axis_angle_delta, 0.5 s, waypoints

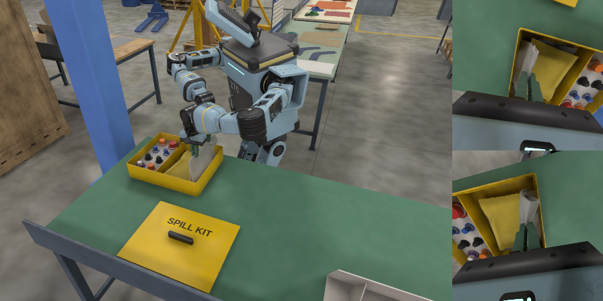R 312 96 187, -1 0 -100, -68 73 1, 4. L 410 183 186, -1 0 -100, 68 -73 0, 5. Base. Camera 734 1222 996, -34 -73 -59, -90 43 -1

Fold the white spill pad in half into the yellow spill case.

right position: 2.4 -2.7 -3.2; rotation: -0.54 -0.20 -0.82 0.1; gripper: 0.3
left position: 2.4 -2.8 -3.3; rotation: -0.31 -0.79 -0.52 0.2; gripper: 0.3
base: 0.0 0.0 0.0
